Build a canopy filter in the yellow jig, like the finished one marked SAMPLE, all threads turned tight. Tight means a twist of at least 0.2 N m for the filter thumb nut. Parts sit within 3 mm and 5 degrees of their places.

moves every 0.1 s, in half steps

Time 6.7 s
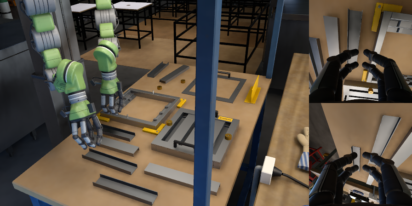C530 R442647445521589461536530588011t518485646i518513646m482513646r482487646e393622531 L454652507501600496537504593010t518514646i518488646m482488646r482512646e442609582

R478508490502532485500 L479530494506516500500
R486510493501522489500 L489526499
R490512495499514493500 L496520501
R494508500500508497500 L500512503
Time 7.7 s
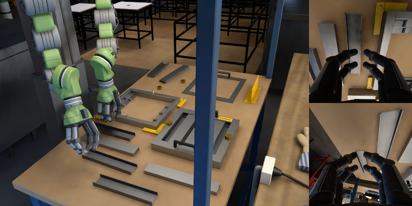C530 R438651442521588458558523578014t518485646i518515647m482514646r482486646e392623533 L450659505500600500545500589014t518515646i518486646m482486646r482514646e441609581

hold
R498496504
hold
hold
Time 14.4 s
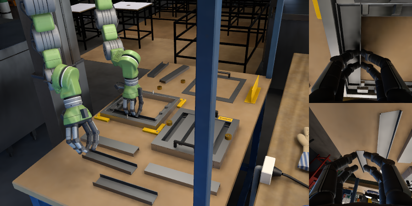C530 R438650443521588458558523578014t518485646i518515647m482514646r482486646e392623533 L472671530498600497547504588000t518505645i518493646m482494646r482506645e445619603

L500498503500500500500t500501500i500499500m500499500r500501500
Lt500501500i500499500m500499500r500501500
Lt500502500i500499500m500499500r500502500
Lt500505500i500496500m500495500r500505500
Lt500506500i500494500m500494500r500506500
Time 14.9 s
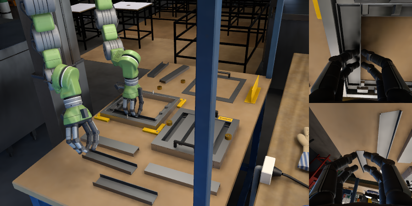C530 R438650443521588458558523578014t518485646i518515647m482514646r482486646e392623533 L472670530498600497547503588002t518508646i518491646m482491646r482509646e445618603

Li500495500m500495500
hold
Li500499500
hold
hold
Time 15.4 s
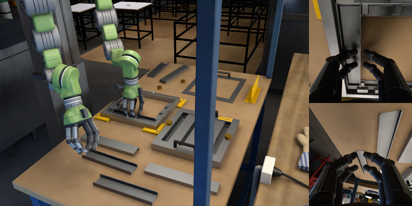C530 R438650443521588458558523578014t518485646i518515647m482514646r482486646e392623533 L472670530498600497547503588013t518514646i518485646m482486646r482514646e445618603

R509498498501500502500 L500484503
R520498490505498503500 L501470504t500501500m500499500
R538500480511494506500 L506454513497496500500
R553506469514492509500 L515446526496490498500
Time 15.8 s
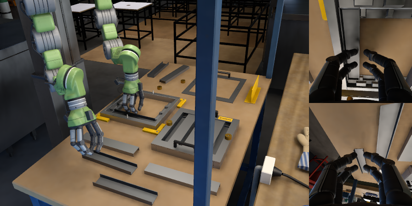C530 R444651439519591463556521580014t518485646i518515647m482514646r482486646e395622527 L473664531499600495546505589013t518514646i518485646m482485646r482514646e445618603

R572510458516492510500 L531454550490480495500
R585514449518490511500 L544470571486474493500
R588512449523488514500 L551484585484468490500
R582512451527488516500 L554490591484466488500
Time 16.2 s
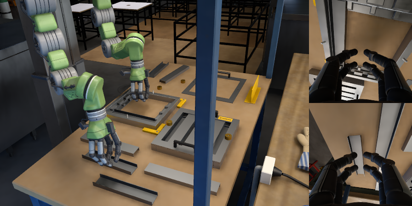C530 R461654429513597478548513587014t518485646i518515647m482514646r482486646e409616508 L482658545506599486528512595014t518515646i518485646m482485646r482514646e442619615

R569510460527492516500 L552494595485464489500
R552510468526494517500 L551496597487464488500
R537510478522494513500 L549496598489464488500
R526510485516496510500 L546496601492462488500
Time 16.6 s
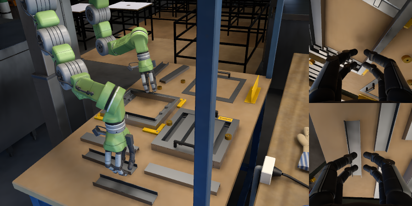C530 R471657424503600495543503590014t518485646i518515647m482514646r482486646e424601490 L492657562517597480508519598014t518515646i518485646m482485646r482514646e432621629

R515512492510498505500 L544498605495462491500
R509510498504500502500 L541498607496460493500
R501508502 L538498610500460494500
R500504500 L534498611503460497500
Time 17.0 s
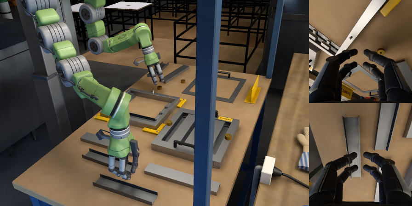C530 R473659422500600500542500591014t518485646i518515647m482514646r482486646e427596485 L502656587527595483478523595014t518515646i518485646m482485646r482514646e421620633

R498502501500500500500 L530498612504460502500
L526498611507460505500
L520498610507460508500
L516500612506462510500
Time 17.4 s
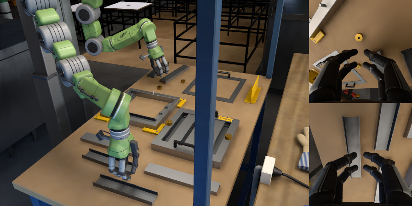C530 R473660422500600500542500591014t518485646i518515647m482514646r482486646e427596485 L506655609527596494452519586014t518515646i518485646m482485646r482514646e417619628

L511500613505462514500
R498498504 L508498612505462517500
L504498611505462517500
L502498611503464519500
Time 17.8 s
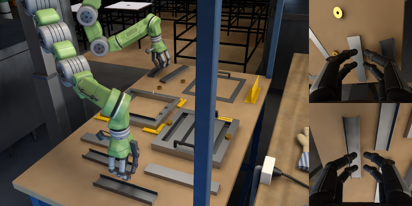C530 R473660422500600500542500591014t518485646i518515647m482514646r482486646e427596485 L507655632516599501430511570014t518515646i518485646m482485646r482514646e424619622

L499500608500466518500
L498502603497466518500
L497504593498470515500
L496506581498474513500
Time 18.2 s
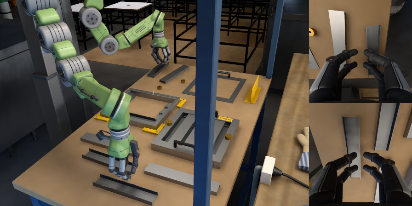C530 R473660422500600500542500591014t518485646i518515647m482514646r482486646e427596485 L506655650506600501416504554014t518515646i518485646m482485646r482514646e435617623

L496512562498480510500
L496514546498486507500
L498516528501492504500
L499514517501496502500
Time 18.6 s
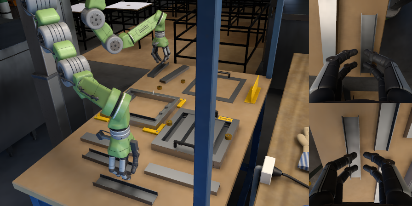C530 R473660423500600500542500591014t518485646i518515647m482514646r482486646e427596485 L506659660500600500410500545014t518515646i518485646m482485646r482514646e440617625

L498510507500498500500
L498506504
L498504501
hold
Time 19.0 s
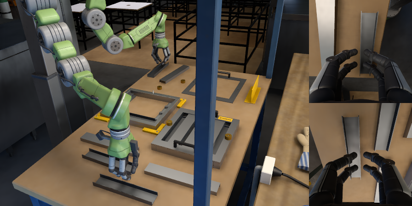C530 R473660422500600500542500591014t518485646i518515647m482514646r482486646e427596485 L506660661500600500410500544014t518515646i518485646m482485646r482514646e440618626

R498498501
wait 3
L498500501
L497502500
hold
L498500501
hold
hold
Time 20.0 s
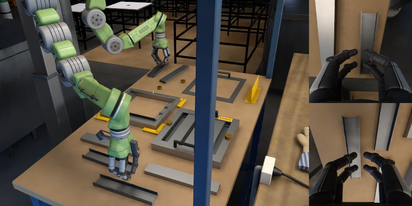C530 R473660422500600500542500591014t518485646i518515647m482514646r482486646e427596485 L506660660500600500410500544014t518515646i518485646m482485646r482514646e440618625

R500512500
R500528497
R499536498
R500534500
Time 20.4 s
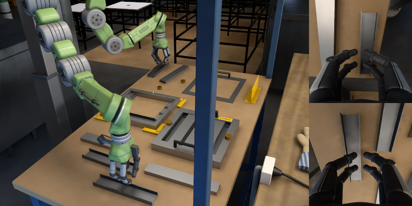C530 R473665422500600500542500591014t518485646i518515647m482514646r482486646e428595484 L506660660500600500410500544014t518515646i518485646m482485646r482514646e440618625

R498530501
R498520501
R497514503
R498508501
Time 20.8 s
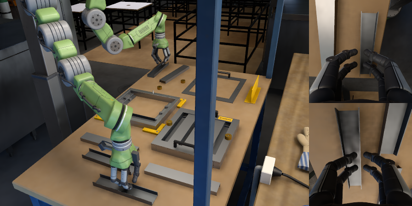C530 R473670422500600500543500591014t518485646i518515647m482514646r482486646e428595484 L506660660500600500410500544014t518515646i518485646m482485646r482514646e440618625

hold
hold
hold
Rt500505500i500495500m500496500r500504500
hold
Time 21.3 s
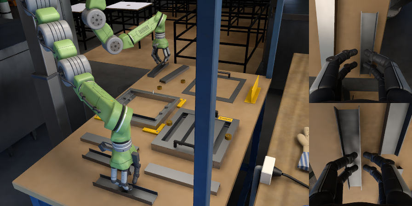C530 R473671422500600500542500591012t518486647i518514647m482514646r482486646e428595484 L506660660500600500410500544014t518515646i518485646m482485646r482514646e440618625

Rt500505500i500494500m500495500r500505500
Rt500505500i500494500m500495500r500505500
Rt500505500i500494500m500495500r500505500
Rt500505500i500495500m500495500r500505500
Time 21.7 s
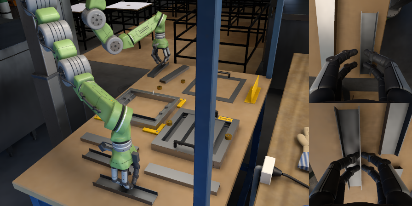C530 R473671422500600500542500591000t518492647i518508647m482508647r482492647e428595484 L506660660500600500410500544014t518515646i518485646m482485646r482514646e440618625

Rt500504498i500492496m500494497r500506497
Rt500514492i500478487m500479489r500520489
Rt500523485i500466476m500467478r500532478
Rt500526483i500463473m500465475r500535475
hold
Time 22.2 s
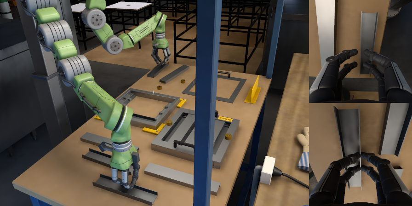C530 R473671422500600500542500591000t518494646i518506646m482506646r482494645e428595484 L506660660500600500410500544014t518515646i518485646m482485646r482514646e440618625

Ri500464474r500534476
hold
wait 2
R498482501
R498468504
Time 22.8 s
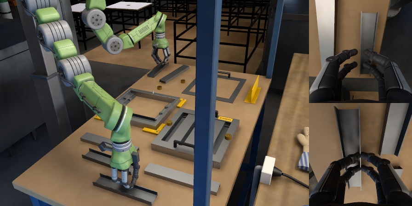C530 R473670422500600500542500591000t518494646i518506646m482506645r482494645e428595484 L506660660500600500410500544014t518515646i518485646m482485646r482514646e440618625

R497452518
R499448541
R503454570
R505470597
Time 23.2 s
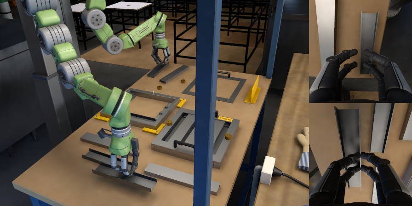C530 R473660429501600499542500591000t518495646i518506646m482506645r482494645e426601491 L506660660500600500410500544014t518515646i518485646m482485646r482514646e440618625

R504484614
R505490615
R504492614501500502500
R504494614
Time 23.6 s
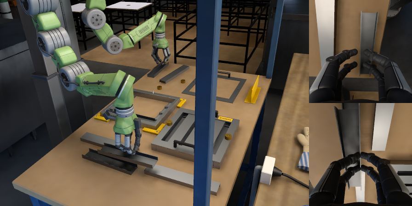C530 R474658452501600499543501590000t518494646i518506646m482506645r482494645e421610506 L506660661500600500410500544014t518515646i518485646m482485646r482514646e440618625

R504496616501502502500
R504496614
R504496614
R505496615
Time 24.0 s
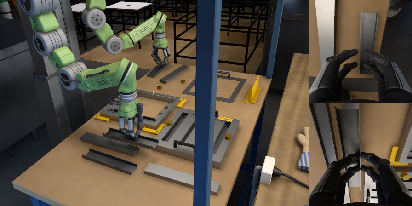C530 R475657475500600499543501590000t518495646i518506646m482506645r482494645e415615519 L506660661500600500410500544014t518515646i518485646m482485646r482514646e440618625

R504498616
R503496615
R503496612501502502500
R504496614
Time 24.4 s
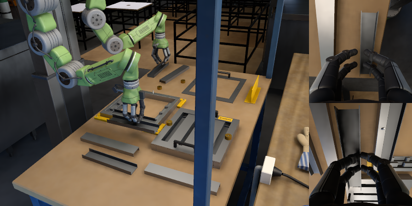C530 R476656498500600499544501590000t518495646i518506646m482506645r482494645e409618528 L506660661500600500410500544014t518515646i518485646m482485646r482514646e440618625

R503498615
R504498614e481494527 Le500502500
R503498612e487494522
R503498609e489490521 Le501504502
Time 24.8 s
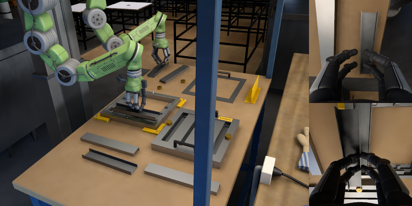C530 R478656521500600499544501590000t518495646i518506646m482506645r482494645e405617534 L506660661500600500410500544014t518515646i518485646m482485646r482514646e440618626

R502502599
R502504587502502499500
R502512565
R500518545
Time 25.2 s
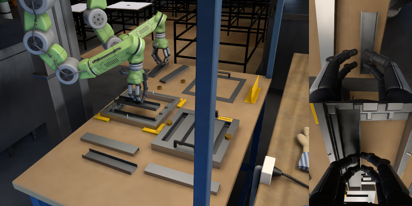C530 R478657539500600499545501589000t518495646i518506646m482506645r482494645e405618537 L506660661500600500410500544014t518515646i518485646m482485646r482514646e440619626

R498518525
R498516510
R497512503
R497506500
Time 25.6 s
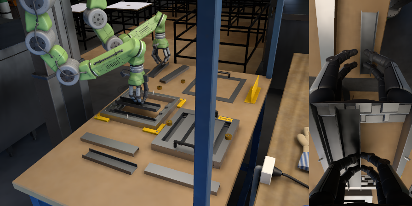C530 R478661543500600499545501589000t518495646i518506646m482506645r482494645e404619538 L506660661500600500410500544014t518515646i518485646m482485646r482514646e440619626

hold
hold
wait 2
R497500500
R496502498
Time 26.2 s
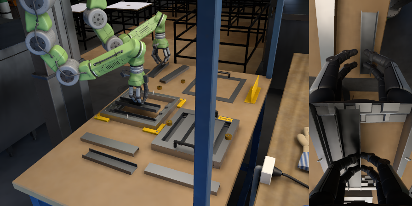C530 R478661543500600500545500589000t518495646i518506646m482506645r482494645e404619538 L506660661500600500410500544014t518515646i518485646m482485646r482514646e440619626

hold
hold
hold
R502502499498500501500
R503508497496500501500
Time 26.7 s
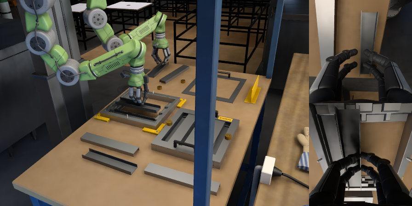C530 R479662542499600499545501589000t518495646i518506646m482506645r482494645e404619537 L506660661500600500410500544014t518515646i518485646m482485646r482514646e440619626

R503516497496500498500
R499522498496500495500 L497500500
R497522500498500494500 L496512498
R496520501 L496526495
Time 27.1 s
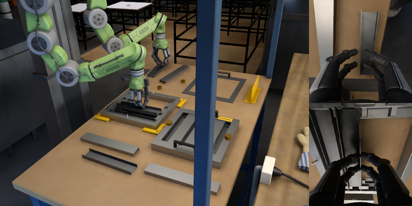C530 R479666542502600497545502589000t518495646i518506646m482506645r482494645e403620538 L506661661500600500410500544014t518515646i518485646m482485646r482514646e440619625

R493514501 L497534497
R493508501 L499534498
R493506501 L497528500502498499500
R496506501501500502500 L497522500
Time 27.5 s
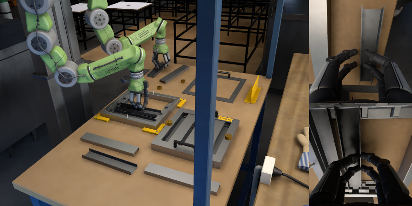C530 R478669542502600497545502589000t518495646i518506646m482506645r482494645e402621538 L506669660500600500410500543014t518515646i518485646m482485646r482514646e439621625

R497508500504500505500 L497514500
R499508498502500506500 L497508500
R499506498501500504500 L497502500500500500500
R499500498
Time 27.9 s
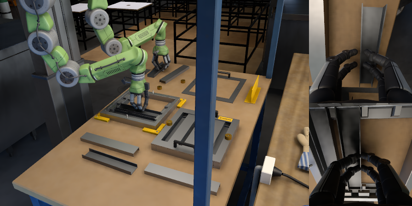C530 R479670542499600498545502589000t518495646i518506646m482505645r482494645e403621538 L506671660500600500410500543014t518515646i518485646m482485646r482514646e438621625

hold
R499500498t500519489i500472483m500474484r500527484 Lt500499500i500502500m500502500r500499500
Rt500507497i500489496m500490496r500510496 Lt500496500i500505500m500504500r500496500
Rt500499500i500501500m500501500r500499500
Rt500499500 Lt500496500i500505500m500504500
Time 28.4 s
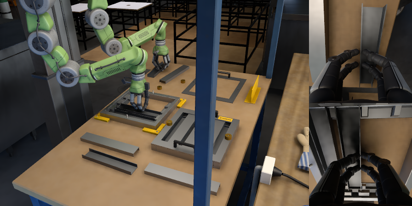C530 R479670542499600498545502589000t518493646i518507647m482507646r482492646e404621538 L506671660500600500410500543006t518511646i518489646m482488646r482511646e439621625

Rt500499499i500501499m500501499r500499499 Lt500496500i500505500m500504500r500496500
Rt500498499i500502499m500502499r500498499 Li500505500m500504500
Rt500495500i500506500m500505500r500495500 Lt500496500i500505500m500504500r500496500
Rt500494501i500507500m500506501r500494501 Lt500501500i500500499m500505500r500496500
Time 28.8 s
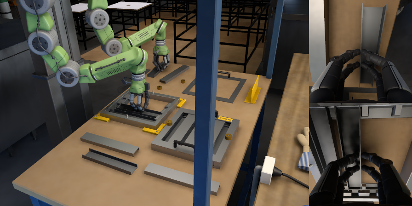C530 R479671542499600498545502589006t518489646i518511646m482510645r482489645e404621538 L506671660500600500410500543000t518508646i518493647m482492647r482508646e439621625

Ri500505501 Lt500501500i500502499m500501500r500499500
Lt500490495i500517492m500514493r500486493
Lt500480489i500530482m500528482r500472483
Lt500474484i500537473m500536474r500464474
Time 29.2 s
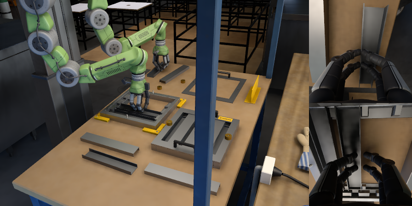C530 R479671542499600498545502589013t518486646i518515647m482514646r482486646e404621538 L506671660500600500410500543000t518507645i518495646m482494645r482506646e439621625

Li500536474m500534475r500465475
L497498500i500535475m500534476r500466476
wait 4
L496496498
hold
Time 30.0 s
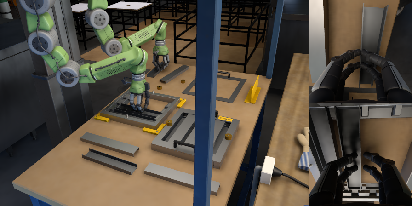C530 R479671542499600498545502589013t518486646i518515647m482514646r482486646e404621538 L505671660500600500410500543000t518507645i518495646m482495645r482506645e438621625

hold
hold
R497486500 L499484498
R496472498t500499500m500501500 L498470494500502500500
R495454491500500497500 L494464478500510500500
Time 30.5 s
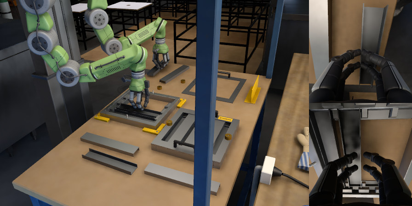C530 R479667542499600498545502589014t518485647i518515647m482514646r482486646e404620538 L505667659500600500410500544000t518507645i518495646m482495645r482506645e439621625

R490444480500500494500 L489466457500520500500
R482450452501500486500 L484472434500530500500
R472466426499500477500 L480478417500536500500
R466480407496500471500 L478484402500542500500
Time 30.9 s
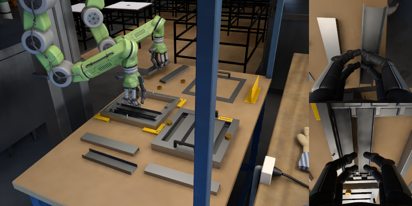C530 R475658531511599498545497589014t518485646i518515647m482515646r482486646e397620536 L503662645500600501422500563000t518507645i518495646m482495645r482506645e433619622

R464488399493502468500 L478486394500548500500
R463494397488502471500 L479488391498550501500
R464496399483502475500 L477490389498550501500
R467498399481502482500 L477492389498550501500
